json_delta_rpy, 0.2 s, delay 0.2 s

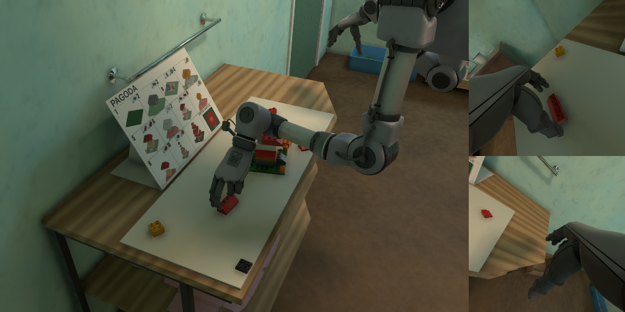R 401 -303 993, 1 -10 -100, 100 1 1, 96, tips 15 -12 123, 26 105 124, 5 106 125, -16 106 122, -40 102 103. L 340 430 814, 0 0 -100, 12 -99 0, 84, tips 15 3 124, 25 -96 125, 5 -96 125, -11 -40 66, -27 -38 60. Base. Camera -239 1089 1583, 52 -62 -59, -77 -64 0

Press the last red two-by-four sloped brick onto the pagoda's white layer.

{"left": {"position": {"x": -0.4, "y": -0.2, "z": -5.9}, "grip": 0.70, "thumb": {"thumb_x": 0.1, "thumb_y": -3.5, "thumb_z": 0.1}, "index": {"index_x": -0.3, "index_y": 3.0, "index_z": 0.0}, "middle": {"middle_x": 0.0, "middle_y": 3.0, "middle_z": 0.0}}}
